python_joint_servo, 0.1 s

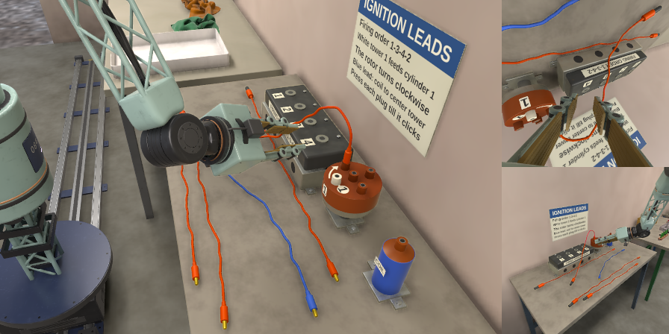R joints 48 49 102 89 61 -108, 823 -439 179, 80 43 -43, -12 81 58, 38. Torso joints 150. Camera 539 -1132 712, 20 74 -64, 97 -26 0
arm.servo_j([0.839, 0.848, 1.788, 1.546, 1.072, -1.882])
arm.gripper.move(0.038)
torso.move(0.150)

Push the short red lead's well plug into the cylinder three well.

arm.servo_j([0.809, 0.826, 1.775, 1.417, 1.038, -1.651])
